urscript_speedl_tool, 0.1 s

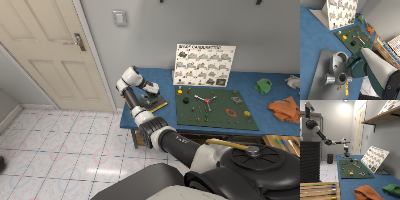R 18 589 535, 5 100 1, 98 -5 19, 1, tips 18 38 124, 24 52 125, 6 56 126, -11 43 56, -22 42 51. Base. Head -26 49. Camera 694, 0 76 65, 100 0 0

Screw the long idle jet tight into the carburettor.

speedl(in_tool([0.000, 0.000, 0.000, -0.02, -0.10, 1.31]), a=5)
rq_move(255)
set_thumb([0.000, 0.000, 0.000])
set_index([0.000, 0.000, 0.000])
set_middle([0.000, 0.000, 0.000])
set_ring([0.000, 0.000, 0.000])
set_little([0.000, 0.000, 0.000])
set_base([0.000, 0.000, 0.00])
set_head([0.00, 0.00])
